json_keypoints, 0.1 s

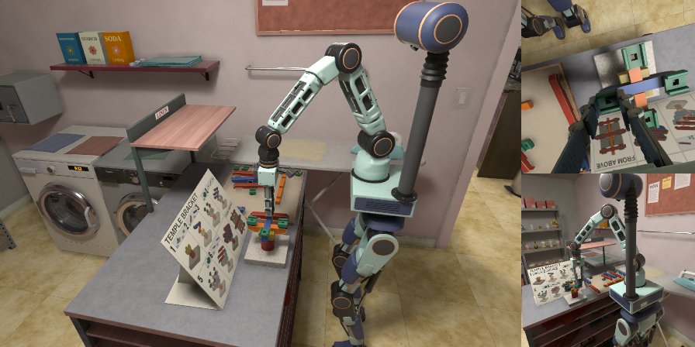R 393 265 167, 0 0 -100, -5 100 0, 31. Base. Camera 182 1160 844, 22 -84 -50, -97 -24 -3
{"arm": {"points": [392.7, 264.6, 286.9, 394.2, 239.4, 166.8, 391.5, 290.3, 166.9]}, "base": [0.0, 0.0, 0.000]}

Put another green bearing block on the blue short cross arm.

{"arm": {"points": [393.1, 264.9, 281.1, 394.5, 244.2, 161.1, 392.3, 286.1, 161.2]}, "base": [0.1, 0.0, 0.000]}
